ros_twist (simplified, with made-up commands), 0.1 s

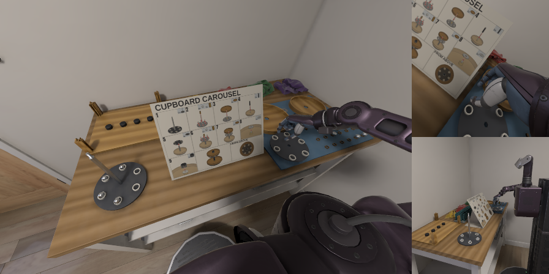R 307 -465 134, 9 23 -97, 100 0 9, 15, tips 13 20 104, 13 58 105, 5 37 62, -8 34 55, -19 34 49. Base. Head -26 49. Camera 119 -38 527, 59 -29 -75, -45 -90 0

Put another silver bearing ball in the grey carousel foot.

twist: {linear: {x: -0.043, y: -0.235, z: -0.020}, angular: {x: -0.15, y: 0.12, z: -0.70}}
gripper: {position: 0.014}
thumb: {thumb_x: 0.000, thumb_y: 0.000, thumb_z: 0.000}
index: {index_x: 0.000, index_y: 0.000, index_z: 0.000}
middle: {middle_x: 0.000, middle_y: 0.000, middle_z: 0.000}
ring: {ring_x: 0.000, ring_y: 0.000, ring_z: 0.000}
little: {little_x: 0.000, little_y: 0.000, little_z: 0.000}
cmd_vel: {linear: {x: 0.000, y: 0.000}, angular: {z: 0.00}}
head: {pan: 0.00, tilt: 0.00}
